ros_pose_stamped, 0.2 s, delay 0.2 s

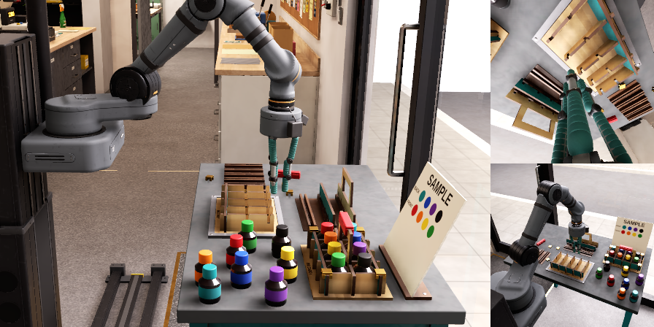R 567 -38 90, -1 -1 -100, -100 1 1, 22. Base. Camera 442 -1533 620, 3 95 -30, 100 -2 2
pose: {position: {x: 0.5667, y: -0.0377, z: 0.0901}, orientation: {x: 0.705, y: -0.710, z: -0.003, w: 0.006}}
gripper: {position: 0.0222}
base: {forward: 0.0000, left: 0.0000, turn_left: 0.000}

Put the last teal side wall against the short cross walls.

pose: {position: {x: 0.6712, y: -0.0306, z: 0.0760}, orientation: {x: 0.708, y: -0.707, z: 0.000, w: 0.003}}
gripper: {position: 0.0252}
base: {forward: 0.0000, left: 0.0001, turn_left: 0.000}
